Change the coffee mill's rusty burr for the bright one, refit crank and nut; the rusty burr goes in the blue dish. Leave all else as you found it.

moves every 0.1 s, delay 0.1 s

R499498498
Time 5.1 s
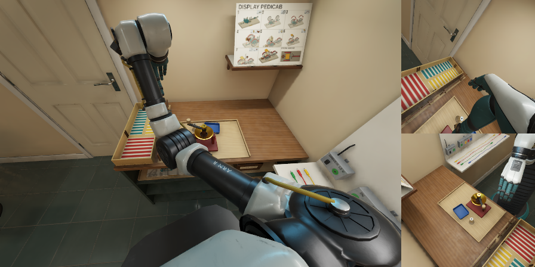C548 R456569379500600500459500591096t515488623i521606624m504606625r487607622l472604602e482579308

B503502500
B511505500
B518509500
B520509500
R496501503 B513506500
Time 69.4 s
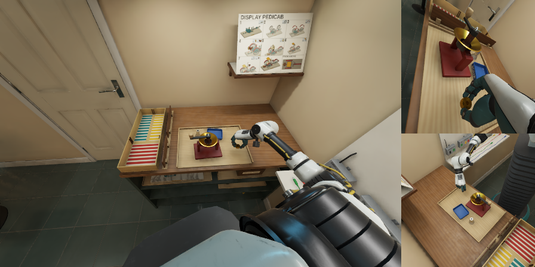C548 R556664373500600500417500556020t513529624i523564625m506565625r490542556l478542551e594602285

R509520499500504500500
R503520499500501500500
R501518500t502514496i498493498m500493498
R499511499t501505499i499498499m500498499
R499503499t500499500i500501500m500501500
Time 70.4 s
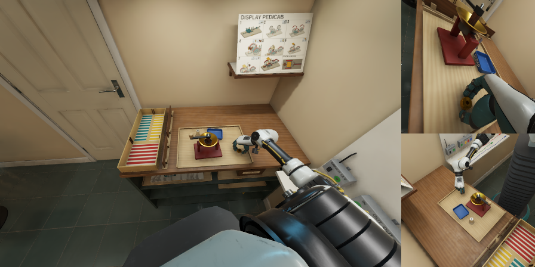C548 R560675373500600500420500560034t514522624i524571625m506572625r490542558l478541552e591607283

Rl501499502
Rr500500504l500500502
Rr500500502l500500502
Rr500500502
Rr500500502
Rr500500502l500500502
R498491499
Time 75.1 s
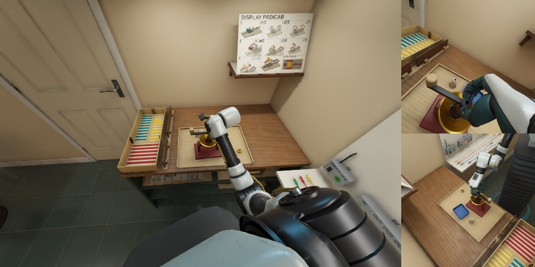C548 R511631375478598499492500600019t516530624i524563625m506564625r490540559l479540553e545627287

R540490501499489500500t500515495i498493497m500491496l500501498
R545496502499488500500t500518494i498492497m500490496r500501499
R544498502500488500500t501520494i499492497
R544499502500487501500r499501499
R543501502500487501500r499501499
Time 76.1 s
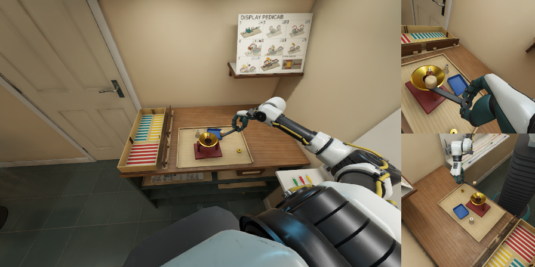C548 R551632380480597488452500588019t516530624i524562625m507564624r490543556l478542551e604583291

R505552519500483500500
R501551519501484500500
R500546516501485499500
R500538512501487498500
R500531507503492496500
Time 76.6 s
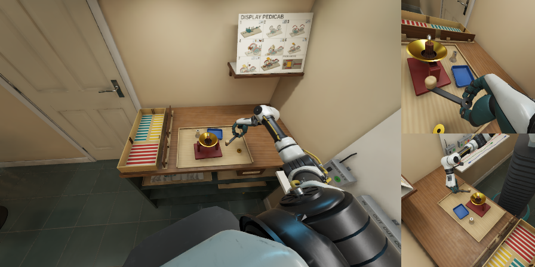C548 R556658390484597483428500569019t516530624i524562625m507564624r490543556l478542551e576604305

R499526503506496494500
R500524499509499492500
R499522497511500491500
R499519497510500492500
R498514498508500494500t500514496i499495499m499493498
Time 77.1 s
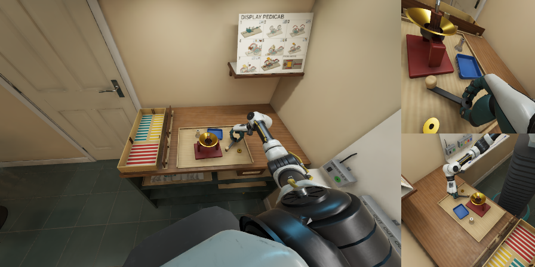C548 R556671391494600493424500565019t516530624i524562625m507564624r490543556l478542551e572608303

R499507499505500496500t500504499i500499500m500498499
R499502499t500498500i500502500m500501499
R499499499t500496500i500504500m501503499
Rt500494500i500506500m500504500r500500501
Rt500495500i500506500m500505500r500498503l500500503
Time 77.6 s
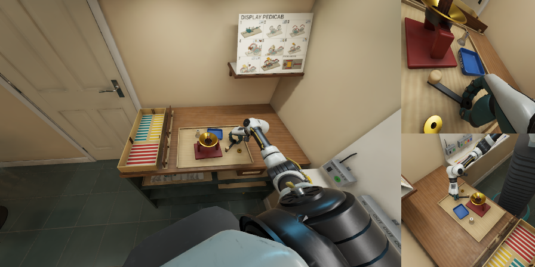C548 R556675392500600500424500565023t515527624i524564625m507567624r490543556l478542551e572611300

Rm500503500r500498506l501498505
Rt500499500m500501500r500499504l501497505
Ri499501501m500500501r500500503l501498504
Rr500500502l500500503
Rl500500502
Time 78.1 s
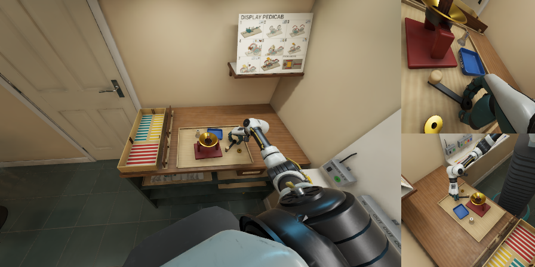C548 R556676392500600500424500565033t515523624i524571625m507571625r490541562l479539557e572611300

Rr500500502l500500502
Rr500500502
Rr500500502
R499490499i501500500r500500502
R497477498
R490465495
R479460491500501500500
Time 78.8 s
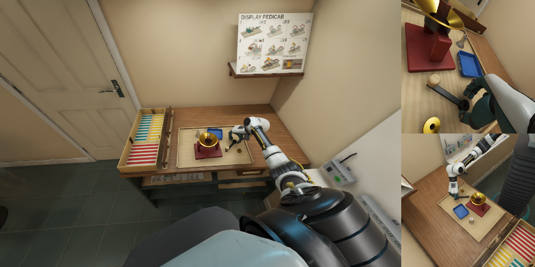C548 R555670391500600500424500565033t515523624i524571626m507571625r490540566l478539559e574611299

R467459487i499500500
R461459485
R458459485
R458461484
R457461485
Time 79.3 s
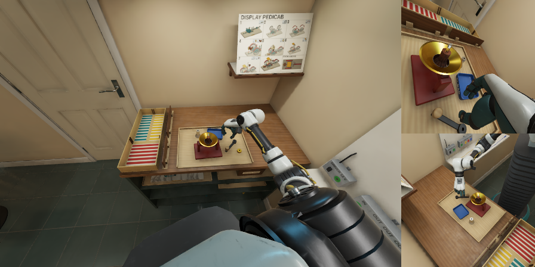C548 R539651385500600500425500566033t515523624i523571626m507571625r490540566l478539559e577612294

R457461484500501500500
R456463484
R455466483
R459474485
R466485488
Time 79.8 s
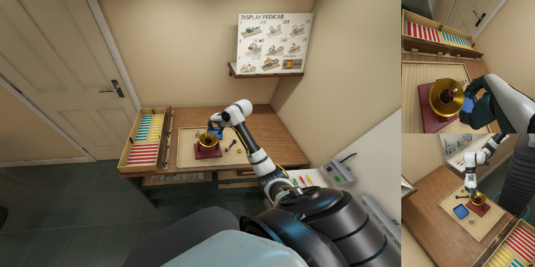C548 R517633378500600501425500567033t515523624i523571626m507571625r490540566l478539559e564618295

R478494491
R489497495
hold
hold
hold
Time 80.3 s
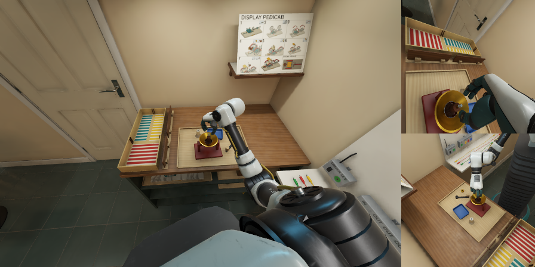C548 R510631375500600500425500566033t515523624i523571626m507571625r490540566l478539559e553621295

R500508500
R500519500
R500527499
R499526499t500505500i500494500m500495500
R499524499t500510500
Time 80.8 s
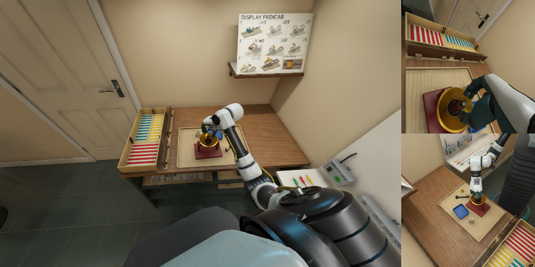C548 R510639375500600500425500566033t515523624i523571626m507571625r490540566l478539559e553623293

R499521499i500494500m500494500
R499511499t500503500i500494500m500494500
R499504499t500499500i500497500m500497500
Rt500504499i500498499m500498499r500500499
Rt501512497i500496498m499497498r500500497l501500498
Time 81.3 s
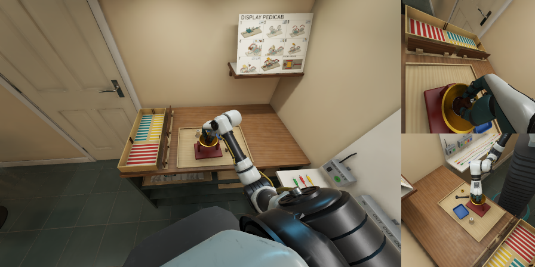C548 R510646375500600500425500566019t515529624i523562626m507563626r490540566l478539559e552625290

Rt501510497i500497498m499498498
Rr500500497l501501497
Rt501510497i499496499m500497499r500500497
R499491499t501512496i499494498m500495498l501500498
R499479499t501513496m500494498r500500497l500500498
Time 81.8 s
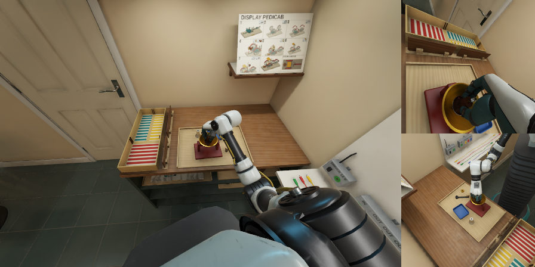C548 R510647375500600500425500566016t516532624i524562625m506563624r490540562l479540556e552625290

R499467500t501514496i499492498l500500498
R499460500t501516495m500493497r500501497l500500498
R499456500t501518494i498491498m500492497r500501497l500501498
R499455499t501519493i498491497l500501498
R500458503i498490496m500492497r500501498
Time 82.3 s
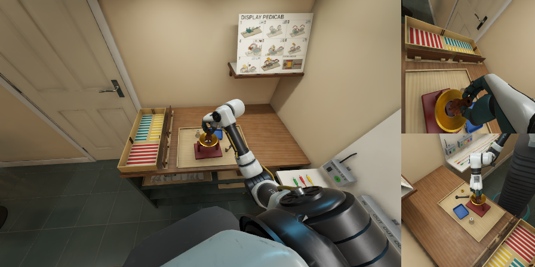C548 R510631375500600501425500566014t515533624i524562625m506562624r490541558l478541553e553622295

R504464510l500501499
R508482520
R512508529t503518494r500501499
R514529535
R514538535
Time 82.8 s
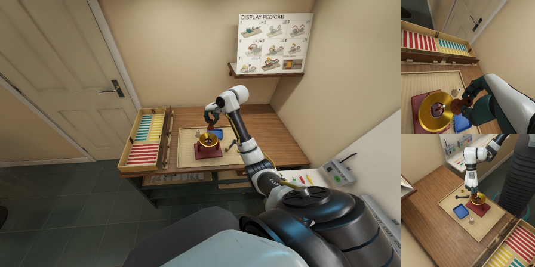C548 R514624384500600500425500566013t514533623i524561625m506562625r490542556l478542551e554615304

R513541535
R513542533
R513541533
R513541533
R512536529
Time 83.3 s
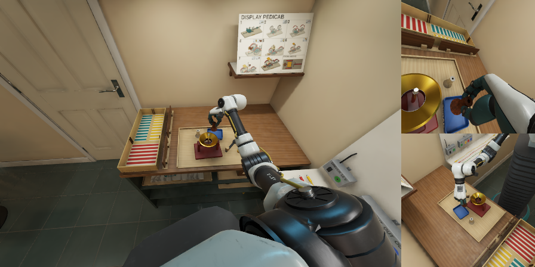C548 R521645402500600499425500566013t515533624i524561625m506562625r490543556l478542551e550611309

R509527522
R506517514
hold
Rt503518494i497489497
R499497498
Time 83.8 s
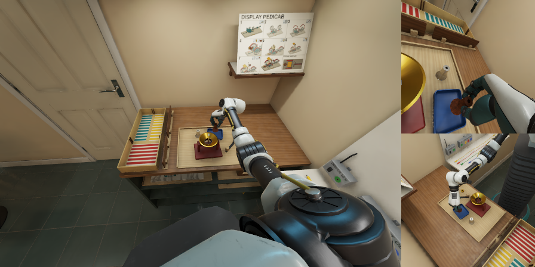C548 R524655410500600500425500566013t515533624i524561625m506562625r490543556l478542551e545604316

hold
hold
hold
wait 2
R500496497
hold
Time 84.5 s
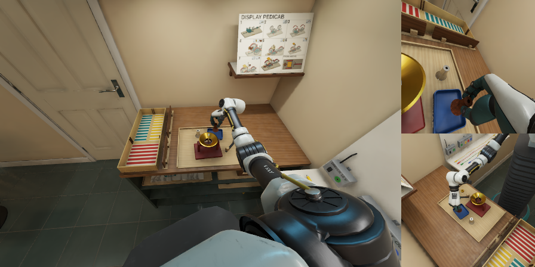C548 R524655410500600500425500566014t515533624i523562625m506562625r490543556l478542551e545605316

hold
R499497499
hold
R499498499
R499504498
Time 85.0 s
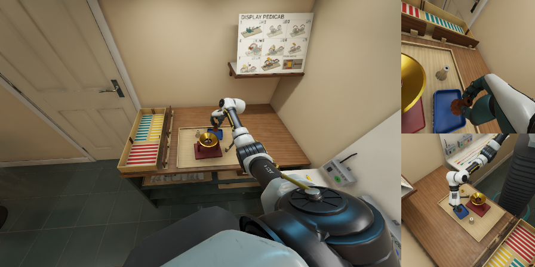C548 R524655410500600500425500566014t515533624i523562625m506562625r490543556l478542551e545605316

R499511498
R499515498
R499516499
R499515499
R500513498t503514495i498491497m500494498
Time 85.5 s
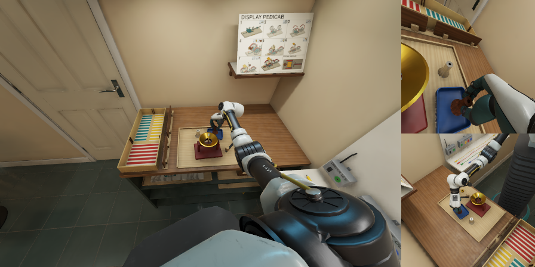C548 R524663410500600500425500566014t515533624i523562625m506562625r490543556l478542551e544604317

R500506498t501505499i499497499m500498499
Rt500499500i500501500m500501500
R499498498t500497500i500503500m500503500
Rt500496500i500505500m500505500
Rt500492500i500508500m500509500r500500503l501498502
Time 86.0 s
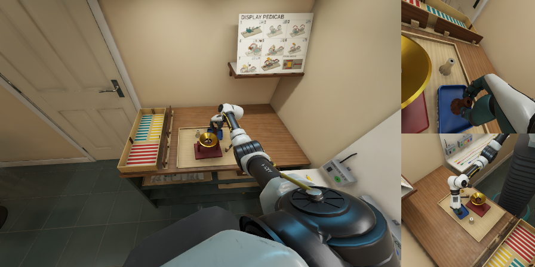C548 R524666411500600500425500566019t515530624i523564626m506564625r490543556l478542551e543604318

Rt500494500m500506500r500499504l500499502
Ri500503500r500498507l500498505
Rr500499504l500500504
Rr500500504l500499502
Rr500500502l500500502
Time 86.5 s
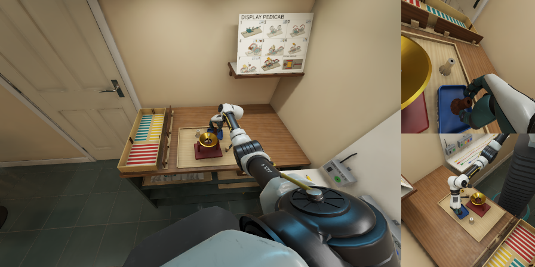C548 R524666411500600500425500566032t515524624i523570626m506571625r490541563l478540556e542604318

Rr500500502
Rr500500502l501500502
hold
R498491498r500499501l501500501
R496478498r500499501l500500501
R484471497500499500500
R466474495500497500500
R449484493500495500500
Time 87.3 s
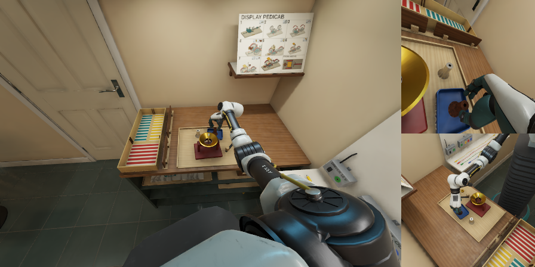C548 R522660410500600500425500566032t515524624i523570626m506571625r490540566l479540559e543605316

R440491493500494500500
R444494493500494500500
R455496494500495500500
R472496495
R488497497
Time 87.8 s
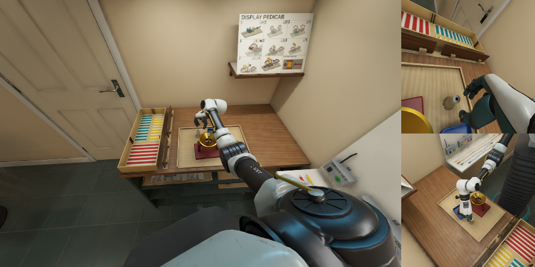C548 R498655408500600500419500559032t515524624i523570626m506571625r490540566l478540559e529604316

hold
R500498499
hold
R499500498
R499511497
